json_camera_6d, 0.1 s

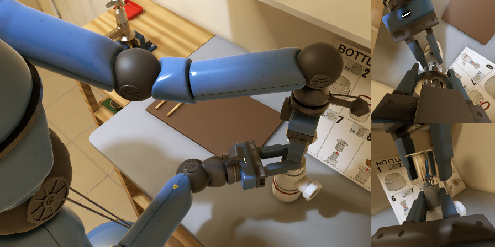R 235 74 831, 98 -19 3, 17 77 -61, 31. L 240 40 792, 9 61 79, 40 -75 53, 62. Camera 884, -9 -61 -79
{"right": {"position": [0.235, 0.074, 0.831], "rotation": [-0.089, -0.604, -0.792, 0.167, 0.775, -0.610], "gripper": 0.031}, "left": {"position": [0.240, 0.040, 0.792], "rotation": [-0.912, -0.266, 0.313, 0.400, -0.747, 0.531], "gripper": 0.062}}

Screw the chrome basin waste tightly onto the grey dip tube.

{"right": {"position": [0.235, 0.074, 0.831], "rotation": [-0.088, -0.604, -0.792, 0.168, 0.775, -0.609], "gripper": 0.020}, "left": {"position": [0.240, 0.043, 0.795], "rotation": [-0.912, -0.266, 0.313, 0.401, -0.747, 0.531], "gripper": 0.050}}
